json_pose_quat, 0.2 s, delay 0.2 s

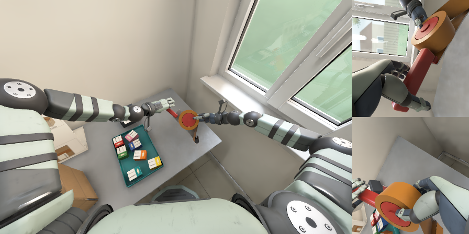R 499 -131 146, -2 100 -7, 66 -3 -75, 44, tips 12 13 104, 17 70 107, 2 70 106, -11 72 102. L 555 18 178, 61 -18 -77, -20 91 -37, 75, tips 12 4 104, 18 -83 105, 3 -83 105, -11 -83 102. Base. Head -4 54. Camera 129 -7 668, 59 -4 -81, -7 -100 0
{"right": {"position": [0.499, -0.131, 0.146], "rotation": [0.642, -0.679, -0.267, -0.234], "gripper": 0.044, "thumb": [0.012, 0.013, 0.104], "index": [0.017, 0.070, 0.107], "middle": [0.002, 0.070, 0.106], "ring": [-0.011, 0.072, 0.102]}, "left": {"position": [0.555, 0.018, 0.178], "rotation": [0.305, -0.154, 0.928, -0.146], "gripper": 0.075, "thumb": [0.012, 0.004, 0.104], "index": [0.018, -0.083, 0.105], "middle": [0.003, -0.083, 0.105], "ring": [-0.011, -0.083, 0.102]}, "base": [0.000, 0.000, 0.000], "head": [-0.069, 0.935]}

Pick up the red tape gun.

{"right": {"position": [0.499, -0.131, 0.147], "rotation": [0.644, -0.678, -0.266, -0.235], "gripper": 0.029, "thumb": [0.012, 0.051, 0.090], "index": [0.017, 0.056, 0.106], "middle": [0.004, 0.046, 0.099], "ring": [-0.010, 0.062, 0.101]}, "left": {"position": [0.578, 0.011, 0.149], "rotation": [0.306, -0.154, 0.928, -0.147], "gripper": 0.074, "index": [0.018, -0.082, 0.105], "middle": [0.004, -0.083, 0.105]}}
